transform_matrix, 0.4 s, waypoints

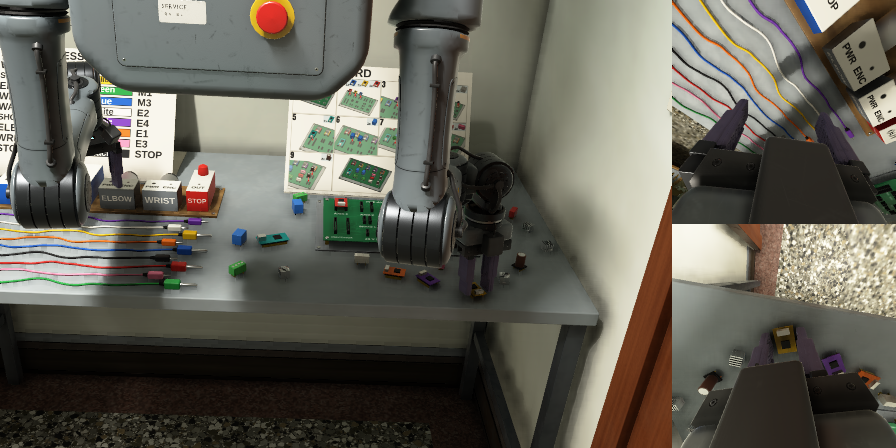R 211 -411 21, -8 -3 -100, -34 94 0, 34. L 380 320 103, 0 0 -100, 64 -77 0, 94. Base. Camera -847 -104 696, 88 -4 -47, -1 -100 5
right matrix: -0.935 -0.345 -0.085 0.211 -0.343 0.939 -0.031 -0.411 0.090 0.000 -0.996 0.021; gripper: 0.034
left matrix: 0.769 0.639 0.000 0.380 0.639 -0.769 -0.003 0.320 -0.002 0.002 -1.000 0.103; gripper: 0.094
base: 0.000 0.000 0.000

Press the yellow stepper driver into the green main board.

right matrix: -0.934 -0.346 -0.084 0.212 -0.345 0.938 -0.032 -0.411 0.090 -0.001 -0.996 0.023; gripper: 0.018
left matrix: 0.769 0.639 -0.001 0.380 0.639 -0.769 -0.003 0.320 -0.002 0.002 -1.000 0.103
base: 0.000 -0.001 0.000
